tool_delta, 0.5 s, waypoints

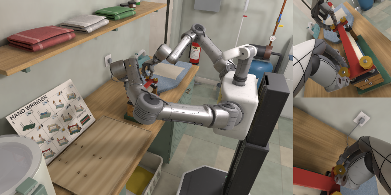R 27 690 1338, 0 100 -1, -77 1 64, 19, tips 16 33 134, 26 70 135, 7 67 135, -11 47 60. L -82 690 1110, -1 100 -1, -33 -1 -94, 19, tips 16 -33 134, 26 -69 136, 6 -68 135, -11 -47 60. Base. Camera 1747, 1 54 84, 100 -3 0

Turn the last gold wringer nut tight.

R503501499498499606485t502517494i498492497m500495498r500500500 L498499499502500607485t501483495i499512496m500507497r500501500
